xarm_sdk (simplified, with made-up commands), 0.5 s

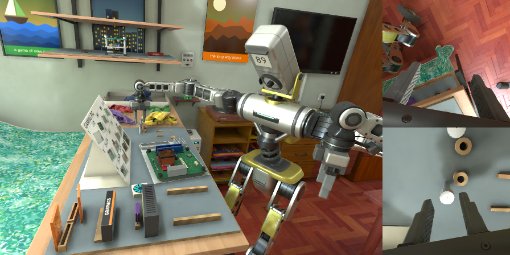R 298 -678 97, 0 0 -100, -97 25 0, 36. L 290 300 208, 0 0 -100, 92 38 0, 71. Base. Camera 937 411 558, -65 -66 -36, -73 68 8
right.set_servo_cartesian([297.9, -678.1, 97.1, 179.9, -0.2, -104.5])
right.set_gripper_position(282)
left.set_servo_cartesian([290.0, 300.4, 208.0, 179.8, 0.0, 112.4])
left.set_gripper_position(546)
base.move(0.0, 0.0, 0.0)

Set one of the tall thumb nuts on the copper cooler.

right.set_servo_cartesian([298.2, -677.3, 69.6, 180.0, -0.2, -104.5])
left.set_servo_cartesian([290.1, 300.2, 208.1, 179.8, 0.0, 112.4])
